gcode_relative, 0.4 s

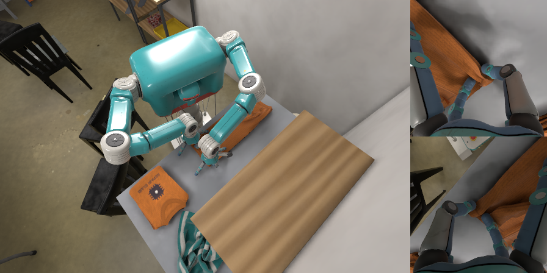R 332 -104 15, 2 -1 -100, 97 24 1, 17, tips 0 -15 123, 97 0 108, 0 16 123, -94 0 110. L 461 -72 14, 0 -1 -100, 97 25 0, 18, tips 0 15 123, 96 0 108, 0 -16 122, -96 0 108. Base. Camera 740 -183 949, -40 15 -90, 47 88 -7

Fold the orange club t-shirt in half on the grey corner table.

T1 G91 G1 X3.4 Y1.0 Z-0.6 A0.0 B0.0 C0.0 S5.1
T1 M100 (thumb) 0.0 5.2 -0.8
T1 M100 (middle) 0.0 -1.1 0.0
T2 G91 G1 X-3.2 Y-0.9 Z0.0 A0.0 B0.0 C0.0 S4.7
T2 M100 (thumb) 0.0 -5.6 0.2
T2 M100 (middle) 0.0 4.5 0.6
